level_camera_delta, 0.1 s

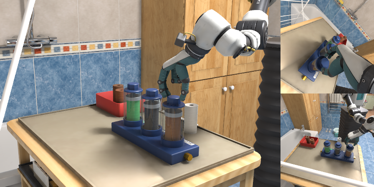R 99 247 936, 0 100 0, -70 0 71, 44, tips 15 17 124, 24 76 125, 6 76 125, -10 40 66, -22 39 60. Base. Camera 1244, 0 25 97, 100 0 0

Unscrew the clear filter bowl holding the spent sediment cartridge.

R501510500500500500493t500503500i500495500m500495500r500500500l500500500 B500500500
